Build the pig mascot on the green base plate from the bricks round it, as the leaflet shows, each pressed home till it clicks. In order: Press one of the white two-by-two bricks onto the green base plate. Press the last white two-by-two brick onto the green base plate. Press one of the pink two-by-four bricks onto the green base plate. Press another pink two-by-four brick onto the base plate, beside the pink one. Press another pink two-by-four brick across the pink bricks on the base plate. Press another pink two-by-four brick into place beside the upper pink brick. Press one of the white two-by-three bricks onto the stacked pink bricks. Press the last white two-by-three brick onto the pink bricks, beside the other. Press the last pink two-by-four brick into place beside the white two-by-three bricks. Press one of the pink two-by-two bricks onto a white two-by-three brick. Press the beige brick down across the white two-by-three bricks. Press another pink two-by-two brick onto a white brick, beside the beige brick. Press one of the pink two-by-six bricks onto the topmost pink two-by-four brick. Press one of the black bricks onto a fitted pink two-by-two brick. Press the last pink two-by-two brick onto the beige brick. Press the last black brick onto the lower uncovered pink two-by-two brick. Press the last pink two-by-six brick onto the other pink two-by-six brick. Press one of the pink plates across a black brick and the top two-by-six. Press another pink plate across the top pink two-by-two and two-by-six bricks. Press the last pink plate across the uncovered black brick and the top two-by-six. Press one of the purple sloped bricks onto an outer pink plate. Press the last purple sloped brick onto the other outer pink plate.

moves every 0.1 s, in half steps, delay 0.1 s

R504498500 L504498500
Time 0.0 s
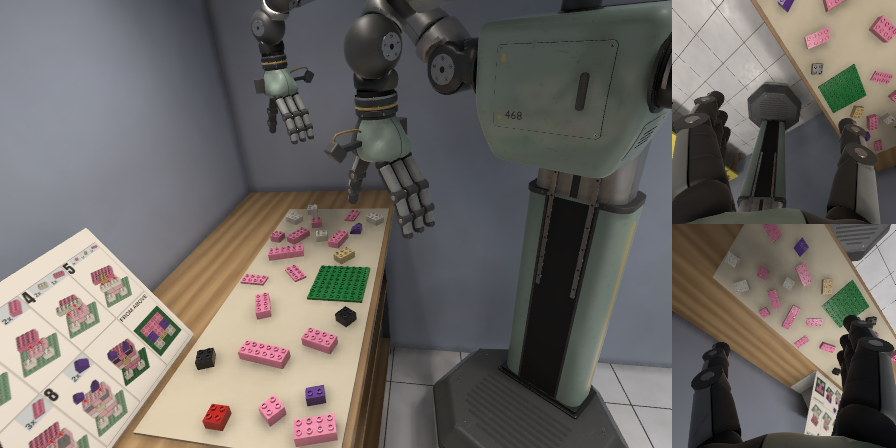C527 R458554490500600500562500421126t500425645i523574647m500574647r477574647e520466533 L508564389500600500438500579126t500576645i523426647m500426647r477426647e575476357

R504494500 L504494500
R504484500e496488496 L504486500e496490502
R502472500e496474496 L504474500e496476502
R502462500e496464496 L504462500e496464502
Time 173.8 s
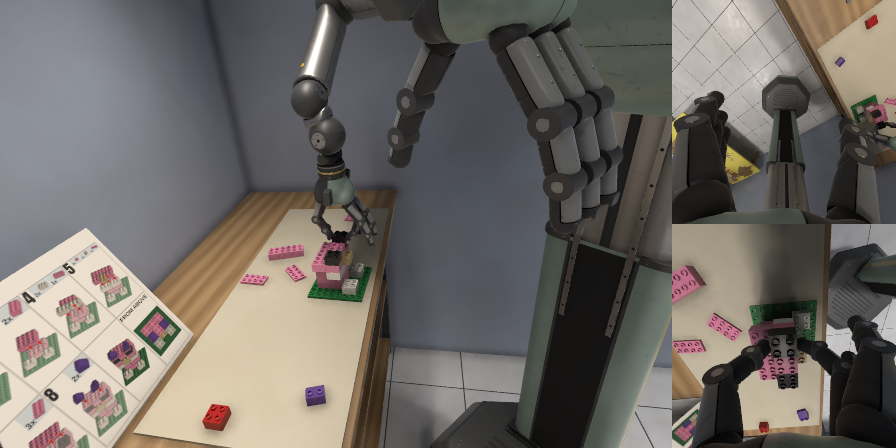C527 R486606446500600500597500475027t500476644i523577645m500521646r477578645e498487504 L521523319500600500437500578126t500576645i523426647m500426647r477426647e585432284

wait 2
Rt500511497i500502499m500484495r500502499
Rt500521492i500505498m500470486r500504498
Rt500531485i500504498m500456474
Ri500501500m500456473r500501500
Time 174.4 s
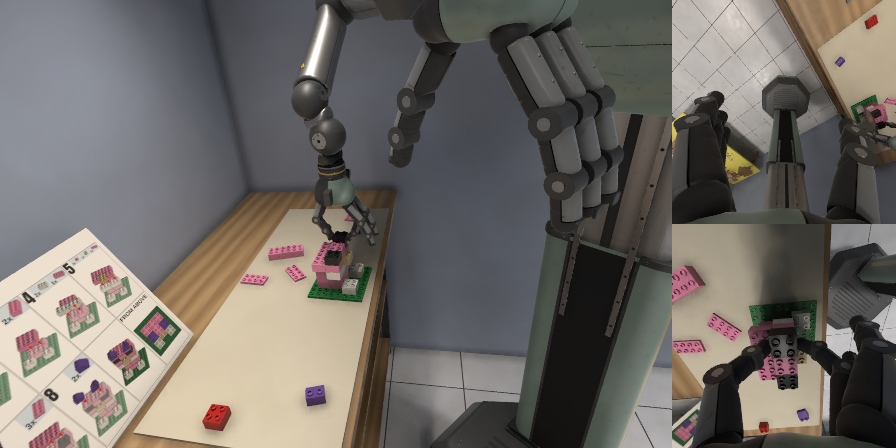C527 R487606446500600500597500475025t500477644i523580644m500520646r477580644e498487504 L521523319500600500437500578126t500576645i523426647m500426647r477426647e585432284

Rt500531484i500498501m500455472r500498501
Rt500531485
Ri500498501
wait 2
R502500496
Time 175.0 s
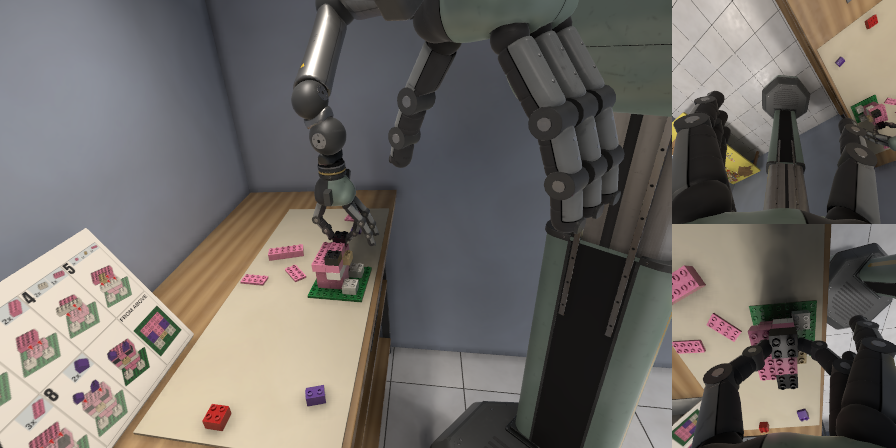C527 R487606446500600500597500475024t500478644i523579645m500520646r477579644e498487504 L521523319500600500437500578126t500576645i523426647m500426647r477426647e585432284

R500502492
R500504492
R500504496
R502504498
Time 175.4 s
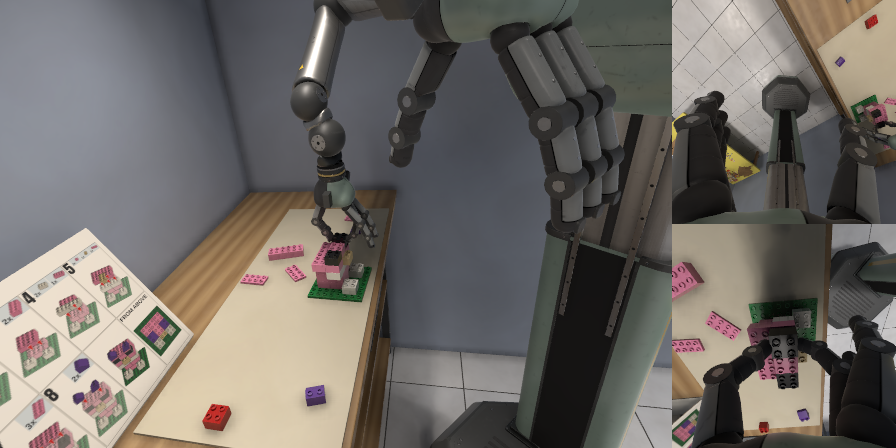C527 R486607445500600500597500475024t500478644i523579645m500520646r477579644e497488503 L521523319500600500437500578126t500576645i523426647m500426647r477426647e585432284

R504506500
R504508500
R504512500
R504516500
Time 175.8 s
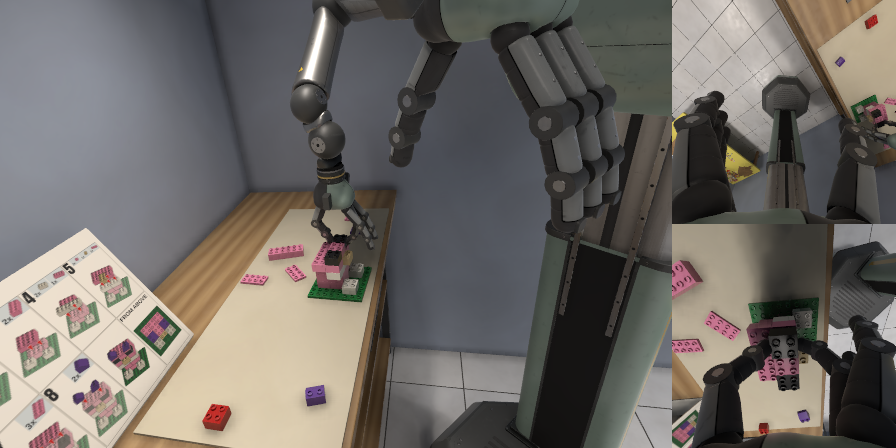C527 R486608445500600500597500475024t500478644i523579645m500520645r477579644e496488502 L521523319500600500437500578126t500576645i523426647m500426647r477426647e585432284

R504520500
R502520500
hold
hold
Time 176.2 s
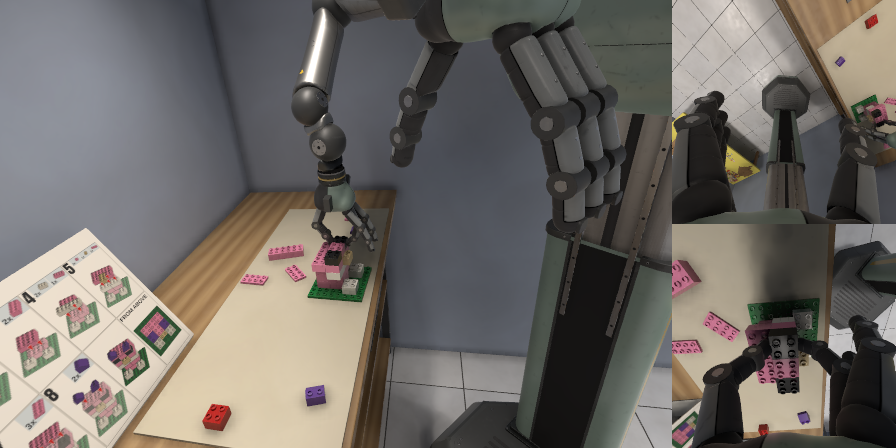C527 R486609445499600500597501475024t500479643i523579645m500520645r477579644e495489502 L521523319500600500437500578126t500576645i523426647m500426647r477426647e585432284

R504508500t500516494m500475490
R504504500t500501500m500499500
R502502500t500499500m500500501
R502498500m500500501
R504496500t500499500m500499500
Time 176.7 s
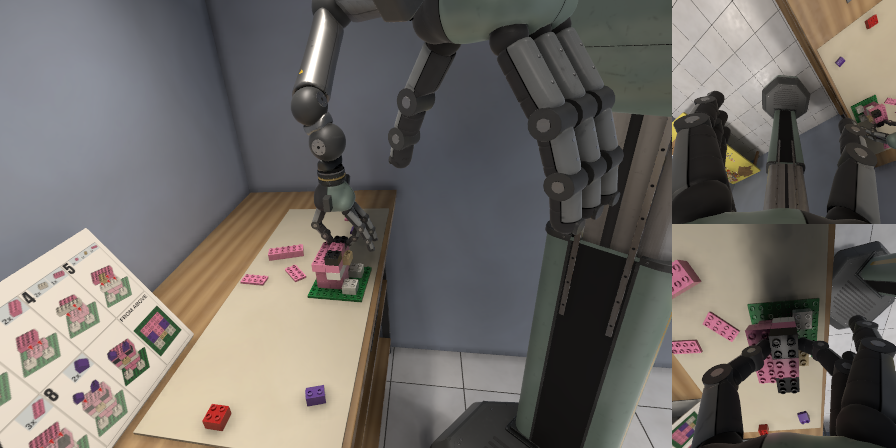C527 R486609445500600500597500475028t500477644i523579645m500523646r477579644e496489502 L521523319500600500437500578126t500576645i523426647m500426647r477426647e585432284

R504494500t500499500m500499499
R504480500t500495500i500502499m500503499r500502499
R502468500t500489500i500512493m500509499r500512494
R494464506500498500500t500486501i500516491m500514500r500517490e523494515
